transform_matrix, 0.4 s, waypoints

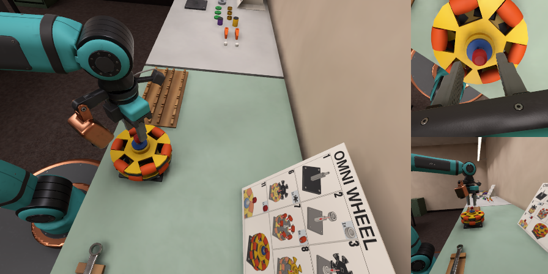R 425 73 155, 0 0 -100, 77 -64 0, 44. Camera 590 -260 581, 3 60 -80, 100 2 5
matrix: 0.642 0.767 0.000 0.425 0.767 -0.642 -0.003 0.073 -0.003 0.002 -1.000 0.155; gripper: 0.044

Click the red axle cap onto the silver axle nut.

matrix: 0.642 0.767 -0.001 0.446 0.767 -0.642 -0.003 0.098 -0.003 0.001 -1.000 0.214
